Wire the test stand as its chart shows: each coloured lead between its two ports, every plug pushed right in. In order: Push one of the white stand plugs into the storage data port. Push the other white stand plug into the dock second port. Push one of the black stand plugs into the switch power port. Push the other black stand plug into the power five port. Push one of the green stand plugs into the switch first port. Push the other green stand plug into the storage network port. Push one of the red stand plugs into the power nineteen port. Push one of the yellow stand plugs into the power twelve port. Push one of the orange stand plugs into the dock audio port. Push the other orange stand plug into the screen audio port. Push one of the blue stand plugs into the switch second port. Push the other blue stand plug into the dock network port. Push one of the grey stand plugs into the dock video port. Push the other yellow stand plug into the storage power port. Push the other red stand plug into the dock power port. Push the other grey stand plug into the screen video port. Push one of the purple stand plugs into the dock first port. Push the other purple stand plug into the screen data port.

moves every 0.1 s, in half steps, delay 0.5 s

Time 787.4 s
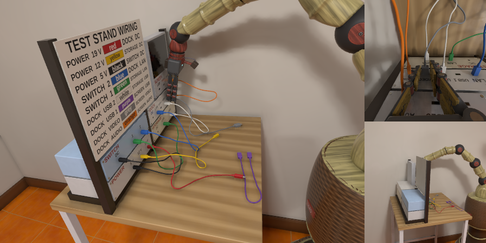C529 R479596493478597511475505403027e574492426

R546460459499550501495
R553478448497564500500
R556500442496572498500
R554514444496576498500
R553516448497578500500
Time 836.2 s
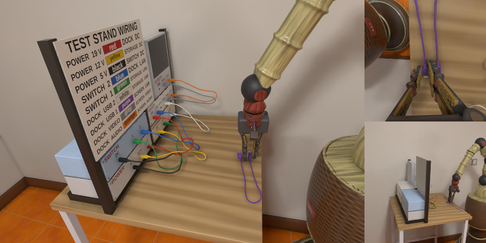C529 R549629416503598519401500516015e605475388

R491430514
R485412522499498499500
R480402526499498499500
R476394530499496499500
R476392530499496499500
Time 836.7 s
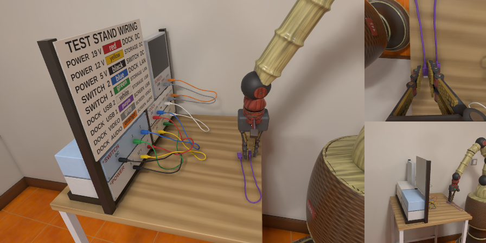C529 R549624417503598519401500516015e609472387

R474390531499494499500
R474392531499494499500
R474392531497494500500
R475392533
R477392531499496499500
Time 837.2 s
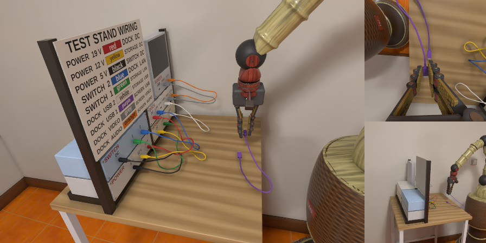C529 R544601423502598518401499513015e621467384

R476392530499494499500
R474392531499494499500
R475392533499494501500
R475392533499494501500
R476392530500494500500
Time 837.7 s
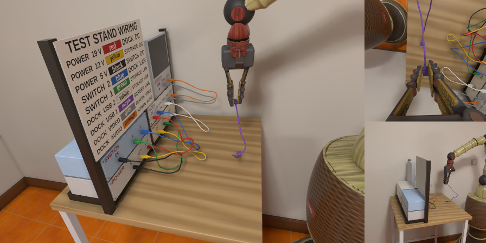C529 R537573431501599516400500508015e626464383

R476394530499496499500
R476398530499496499500
R479406527
R482416524500496500500
R483428520
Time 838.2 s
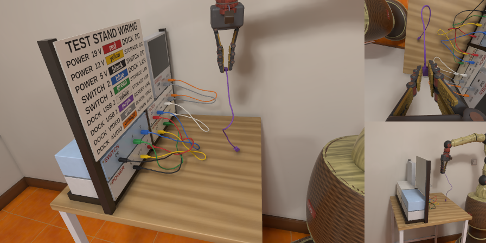C529 R530545439500599514400499503015e624463385

R486438518
R489452512
R494466508
R498482504
hold
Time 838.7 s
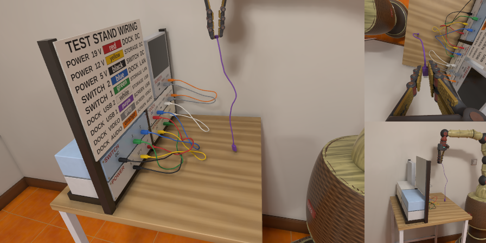C529 R525523445500599513400500500015e618463388

hold
hold
hold
hold
hold
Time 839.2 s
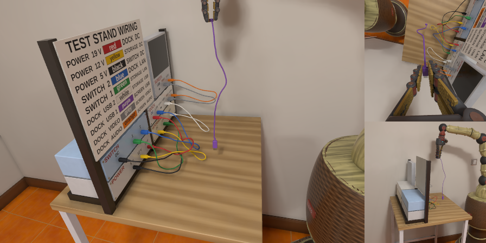C529 R522512448500599513400500499015e613464391

R503496497
hold
hold
hold
hold
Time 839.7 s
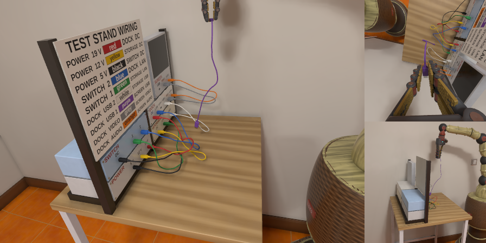C529 R522512448500599513400500499015e613464391

hold
hold
R500500492
R498502483
R496504477
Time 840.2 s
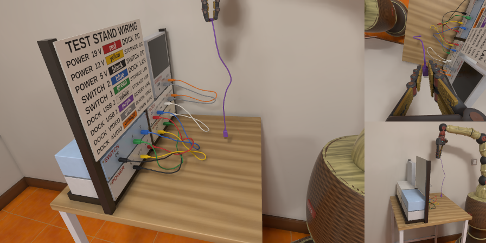C529 R522512448500599513400500499015e613464391

R496504477
R497504479
R495502480
R495502480
R495504480
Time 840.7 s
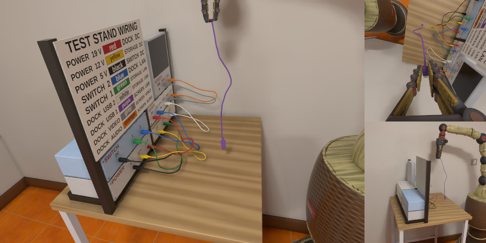C529 R521513447500599513400500499015e613463391

R495504480
R495504480
R495504480
R497506481
R499518496
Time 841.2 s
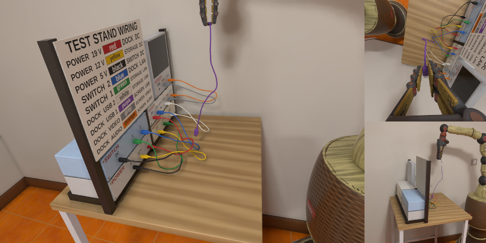C529 R519515441500599514400500499015e614463389

R501536516
R502552538
R501560558
R501570574
R500578578
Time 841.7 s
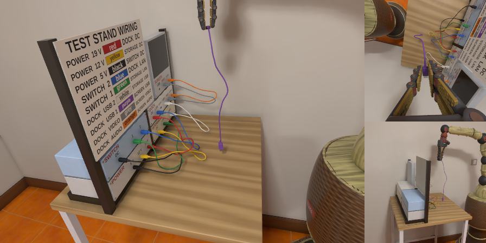C529 R518517436500599514400500499015e614463388

R495590569501498501500
R491598553503492500500
R486604529504472502500
R481604509505454503500
R478598496505442503500
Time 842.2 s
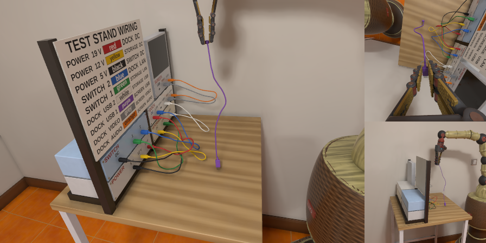C529 R517533449500599512400500499015e610465393

R472590493505438503500
R463582498503436503500
R454576506503436503500
R448570514503436503500
R442562519504436504500
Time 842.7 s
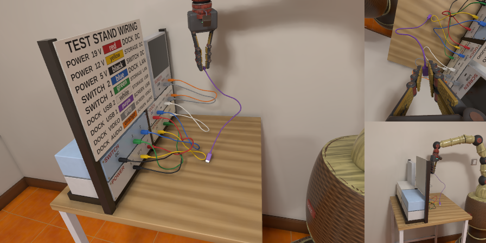C529 R514560459497599514403500477015e604469398

R436556525503438506500
R432552526503442506500
R433546525503450506500
R438538521501458504500
R448526517503472503500
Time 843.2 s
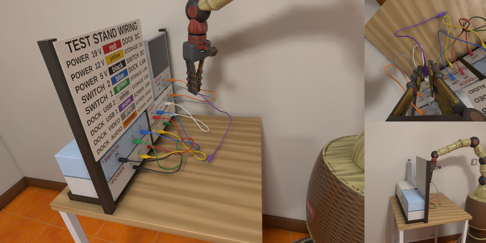C529 R504579460489599512427500432015e596473402

R455518513503484503500
R466510507
R476506503
R487500501
hold
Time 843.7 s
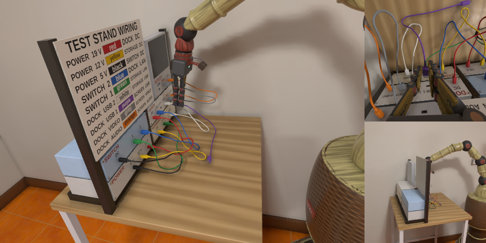C529 R486594467482598505469499405015e580485414

hold
hold
hold
R501498499
R500496500
